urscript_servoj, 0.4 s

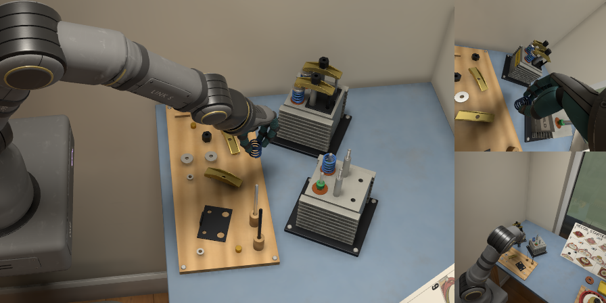R joints 34 29 41 117 -4 8 -27, 504 85 117, 0 0 -100, 87 49 0, 17, tips 13 25 105, 20 55 106, 6 54 106. Torso joints 579. Base. Camera 355 -720 1071, 8 64 -77, 99 -12 0
servoj([0.5858, 0.5004, 0.7215, 2.0420, -0.0694, 0.1366, -0.4647])
rq_move(201)
set_thumb([0.013, 0.025, 0.105])
set_index([0.020, 0.055, 0.106])
set_middle([0.006, 0.054, 0.106])
set_torso([0.579])
set_base([0.000, 0.000, 0.0000])

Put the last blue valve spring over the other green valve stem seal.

servoj([0.6460, 0.5920, 0.7040, 1.7379, -0.0858, 0.3607, -0.5112])
rq_move(250)
set_thumb([0.013, 0.036, 0.102])
set_index([0.019, 0.049, 0.104])
set_middle([0.005, 0.048, 0.104])
set_base([0.000, 0.000, -0.0001])
